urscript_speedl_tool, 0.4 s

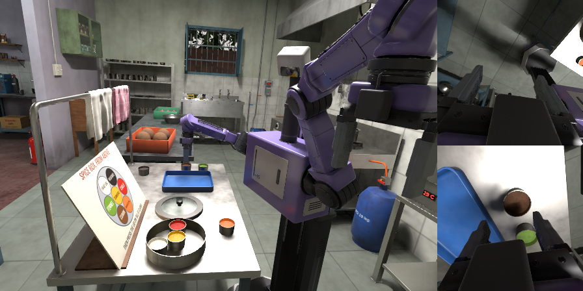R -157 472 1340, 0 100 0, 9 0 100, 78. L 228 119 317, 0 100 0, -44 0 90, 94. Base. Camera 573, 2 28 96, 100 -6 0

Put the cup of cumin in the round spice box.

speedl(in_tool([0.003, 0.019, 0.042, 0.01, 0.00, 0.01]), a=5) # right
rq_move(43) # right
speedl(in_tool([0.000, 0.000, 0.000, 0.00, 0.00, 0.00]), a=5) # left
rq_move(0) # left
set_base([0.000, 0.000, 0.000])
